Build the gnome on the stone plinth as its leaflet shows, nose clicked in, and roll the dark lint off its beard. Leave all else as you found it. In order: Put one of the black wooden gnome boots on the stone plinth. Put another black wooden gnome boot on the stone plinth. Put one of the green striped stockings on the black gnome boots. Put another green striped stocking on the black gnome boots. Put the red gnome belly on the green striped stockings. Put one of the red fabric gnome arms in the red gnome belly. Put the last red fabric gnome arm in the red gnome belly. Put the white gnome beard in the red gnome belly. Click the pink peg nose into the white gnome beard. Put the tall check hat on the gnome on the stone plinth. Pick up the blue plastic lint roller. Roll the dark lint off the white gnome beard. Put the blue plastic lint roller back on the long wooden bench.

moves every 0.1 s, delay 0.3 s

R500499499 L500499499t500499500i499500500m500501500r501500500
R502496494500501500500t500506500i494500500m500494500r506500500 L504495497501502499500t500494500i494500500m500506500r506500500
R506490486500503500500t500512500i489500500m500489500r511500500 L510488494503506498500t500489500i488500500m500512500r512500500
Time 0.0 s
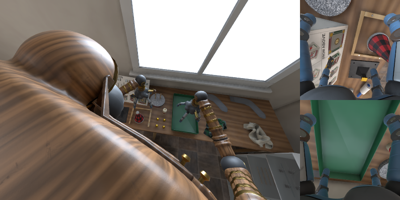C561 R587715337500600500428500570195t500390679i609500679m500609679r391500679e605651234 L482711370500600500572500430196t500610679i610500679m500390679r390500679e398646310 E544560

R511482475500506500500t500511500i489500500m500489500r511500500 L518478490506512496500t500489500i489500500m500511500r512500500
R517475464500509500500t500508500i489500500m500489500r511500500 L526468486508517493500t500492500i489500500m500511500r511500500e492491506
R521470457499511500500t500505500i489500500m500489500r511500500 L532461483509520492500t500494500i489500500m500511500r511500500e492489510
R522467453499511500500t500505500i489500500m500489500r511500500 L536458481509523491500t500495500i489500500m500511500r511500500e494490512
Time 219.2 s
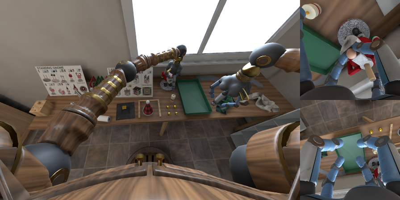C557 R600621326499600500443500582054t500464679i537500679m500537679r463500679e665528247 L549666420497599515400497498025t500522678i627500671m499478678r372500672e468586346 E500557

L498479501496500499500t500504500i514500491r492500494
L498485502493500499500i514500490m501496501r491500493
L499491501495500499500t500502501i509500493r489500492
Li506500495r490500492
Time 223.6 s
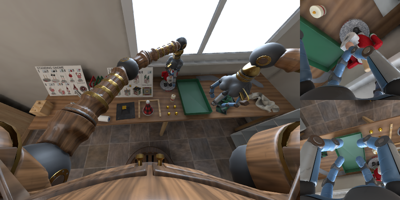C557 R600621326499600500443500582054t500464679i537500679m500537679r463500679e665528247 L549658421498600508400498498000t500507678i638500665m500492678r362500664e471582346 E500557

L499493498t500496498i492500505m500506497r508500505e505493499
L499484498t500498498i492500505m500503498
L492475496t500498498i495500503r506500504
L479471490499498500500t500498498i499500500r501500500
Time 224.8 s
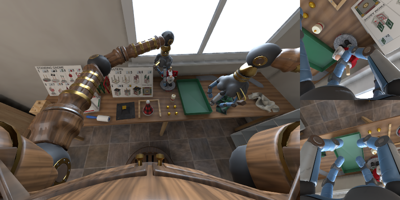C557 R596622327499600500443500582054t500464679i537500679m500537679r463500679e665528250 L521643408499600508401500488000t500508678i631500669m500492678r369500669e435581351 E500557

R443518515501496500500 L441495474497494500500e448508483
R443518514501497500500 L441495474498494500500e448502481
R443518514500497500500 L442495474498494500500e446489479
R443518515500496501500 L442495473497494500500e450490477
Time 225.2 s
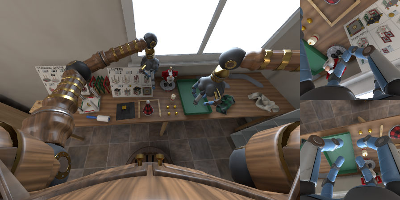C557 R575630333500600499439500579054t500464679i537500679m500537679r463500679e661531275 L496642397499600506402500478000t500508678i631500669m500492678r369500669e408586346 E500557

R443519515501496501500 L442494474497494500500e452499472
R443519514501497500500 L443495474498494500500e450490469
R443519514501497500500 L442495474498493500500e451482467
R443519515501496501500 L442495474498493500500e454489463
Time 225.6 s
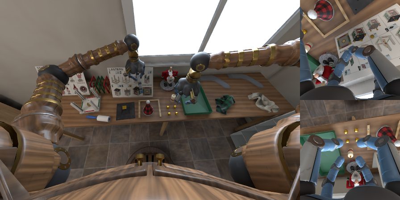C557 R551639340500600499435501576054t500464679i537500679m500537679r463500679e647538305 L472640386499600505405500470000t500508678i631500669m500492678r369500669e384584336 E500557

R443519515501496501500 L443495474498494500500e457497459
R444518515501497501500 L443495474498494500500e461500457
R446518515501497501500 L443495474498494500500e464503454
R451517514501497501500 L443494474498494500500e466500452
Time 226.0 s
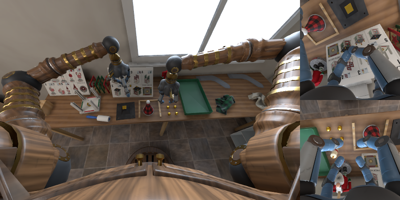C558 R526648347500600499431501573054t500464679i537500679m500537679r463500679e627546328 L447638376499600504408501460000t500508678i631500669m500492678r369500669e362580320 E500557

R459513511501497501500 L443494474498493500500
R472509508501498501500 L444494474498493500500e471485450
R484505505501499501500 L447494475499494500500e474477450
L452494477499495500500e481484456
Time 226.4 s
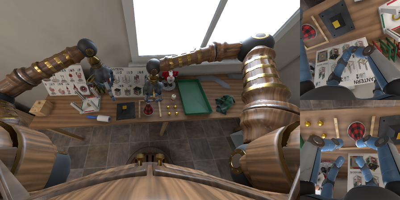C558 R503656354501600499428501569054t500464679i537500679m500537679r463500679e604554343 L422636365500600502412501452000t500508678i631500669m500492678r369500669e346580299 E500557

L461496480499496500500e487496463
R502499500 L472497487499497500500e493499476
L483498492499497501500
L492499496
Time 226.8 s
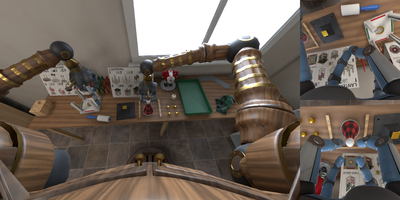C557 R497658356500600500427500568054t500464679i537500679m500537679r463500679e596558347 L399634355501600501417501445000t500508678i631500669m500492678r369500669e334574276 E500557

hold
R501499499
hold
hold
